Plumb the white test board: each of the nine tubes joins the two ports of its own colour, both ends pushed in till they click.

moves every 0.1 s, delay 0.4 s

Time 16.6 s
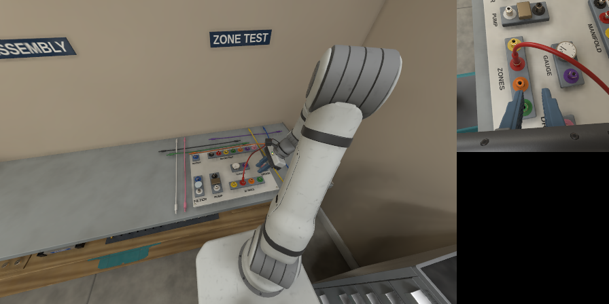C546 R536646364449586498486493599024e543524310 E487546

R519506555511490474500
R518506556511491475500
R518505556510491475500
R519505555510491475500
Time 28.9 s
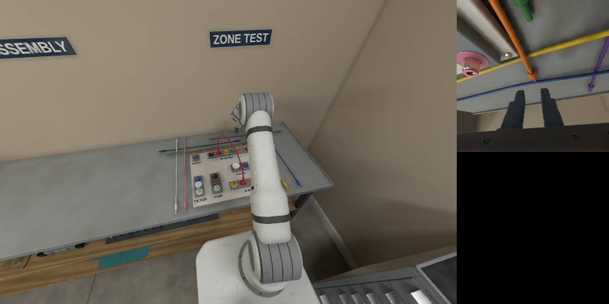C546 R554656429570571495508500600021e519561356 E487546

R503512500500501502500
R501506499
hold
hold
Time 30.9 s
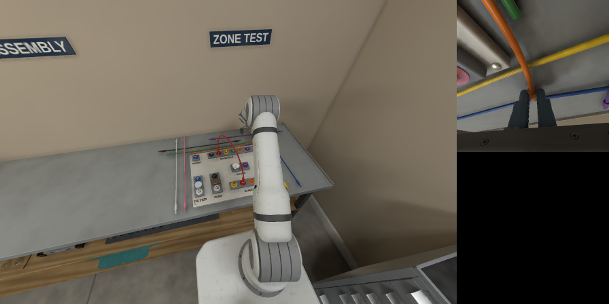C546 R558664429560580492513500599010e525564358 E487546

R445492520499483526500
R445494516497484526500
R445493509495485526500
R446490500493487527500
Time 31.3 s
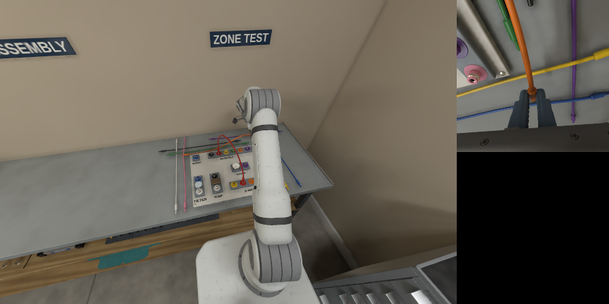C546 R541655437537593502494501600010e523558354 E487546

R451484487492488528500
R458480476491489528500
R473477464490489527500
R489478455488488526500
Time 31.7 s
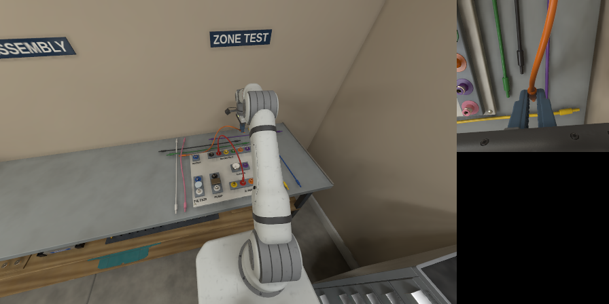C546 R517651443501600501472500596010e522560355 E487546

R509483453487485524500
R524490456487481520500
R532503464488481516500
R532515472490483512500
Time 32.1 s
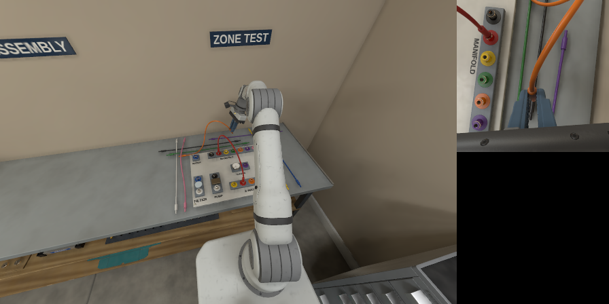C546 R502643431464592485457498590010e525557354 E487546

R523523482493488507500
R512522491496494503500
R504514496
hold
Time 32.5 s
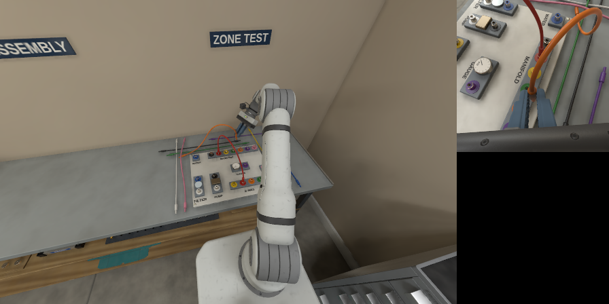C546 R512641415448575459436498577010e534557354 E487546

hold
hold
hold
hold
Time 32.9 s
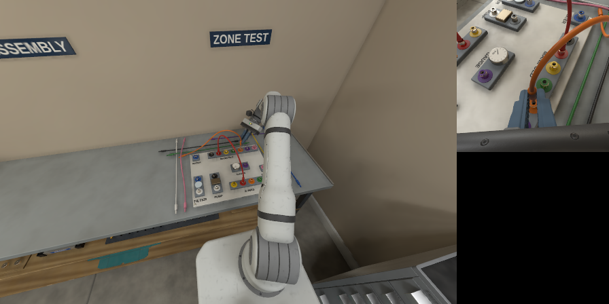C546 R516648411448570451430499571010e537564358 E487546

R501504500499500501500
R502508500499500503500
R501509500
R500507500
R500506499
R500507500
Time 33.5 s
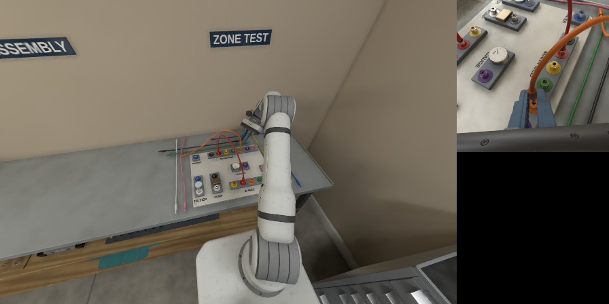C546 R516648411448570451430499571010e537565358 E487546

R500509500
R500513499
R500515499
R499516498500499498500
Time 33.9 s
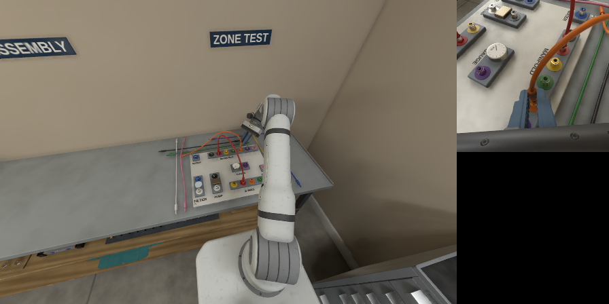C546 R517652411447568450430498571010e538567359 E487546

R499517498
R499514498501500498500
R499514498501500498500
R499513498
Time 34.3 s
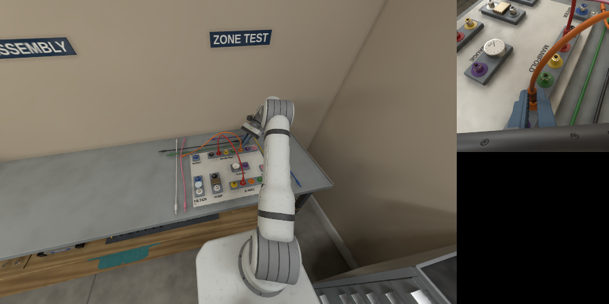C546 R517655412446568450430497572010e538569361 E487546

R500507499500500498500
R501500499500500499500
R501499499
R501498499
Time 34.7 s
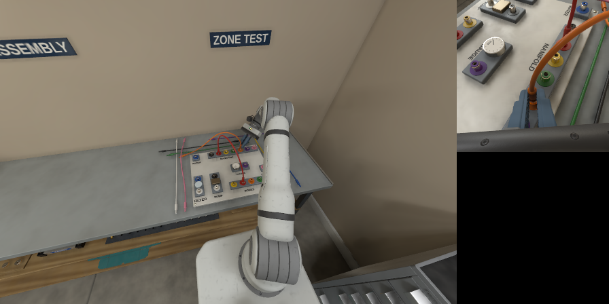C546 R517656412446568450430497571010e538570362 E487546

hold
hold
R501499499499499499514
hold
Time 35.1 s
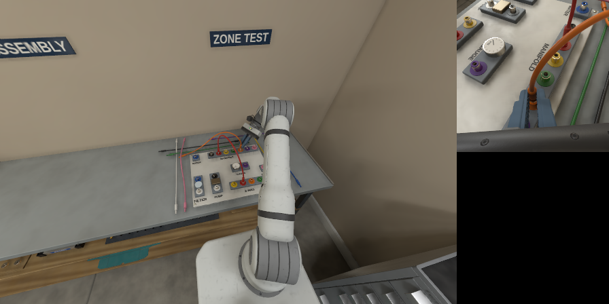C546 R517656411446568450430497571010e538569360 E487546

hold
R500500500500500500500
hold
hold
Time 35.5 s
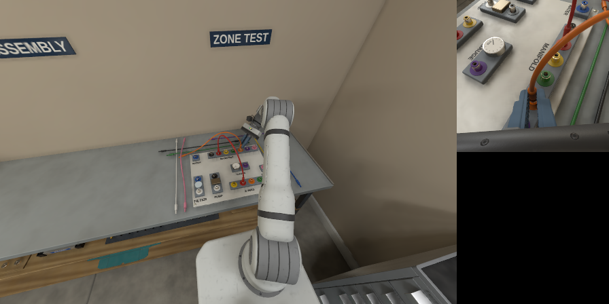C546 R517656411447568450430498571011e538569360 E487546

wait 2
R508491507500500500504
R514481515500501500500
R510475521497505496500
R497475522493510491500
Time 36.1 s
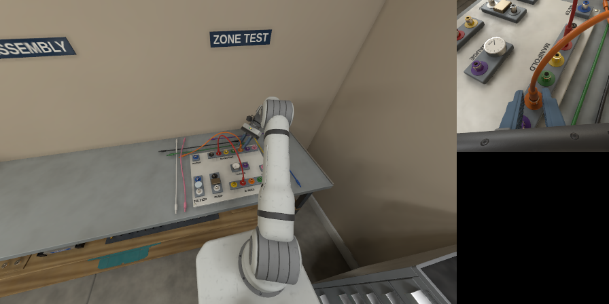C546 R517656411447568450430498571024e538569360 E487546

R477480519488516486500
R460486513485521483500
R451490507484523481500
R450490502484524480500
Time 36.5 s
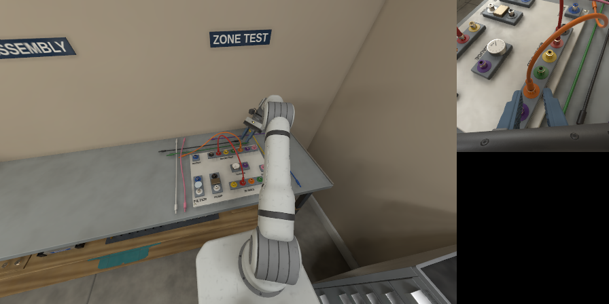C546 R520648418448569450433503575028e540572361 E487546

R452489496484524480500
R454488490484524481500
R457487482484523481500
R460487475484523481500
